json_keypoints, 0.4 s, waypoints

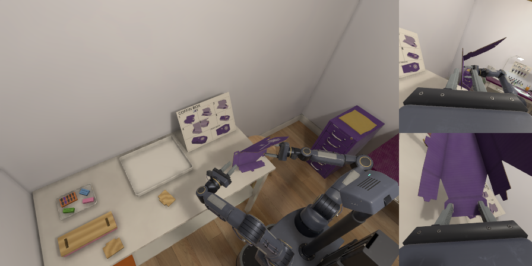R 504 -184 154, 76 64 -8, 36 -32 88, 61. L 511 131 250, 15 -98 13, -95 -11 30, 30. Base. Camera 93 715 1319, 50 -41 -76, -61 -79 3
{"right": {"points": [412.1, -261.3, 163.4, 489.2, -171.5, 118.4, 518.3, -197.3, 189.0]}, "left": {"points": [492.7, 249.1, 234.3, 486.7, 128.8, 257.4, 534.5, 134.1, 242.3]}, "base": [0.0, 0.0, 0.000]}

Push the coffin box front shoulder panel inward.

{"right": {"points": [412.4, -261.8, 162.8, 490.7, -173.0, 121.9, 517.1, -196.5, 184.6]}, "left": {"points": [498.4, 213.7, 237.7, 509.2, 95.3, 256.9, 528.2, 97.7, 249.9]}, "base": [0.1, -0.1, 0.000]}
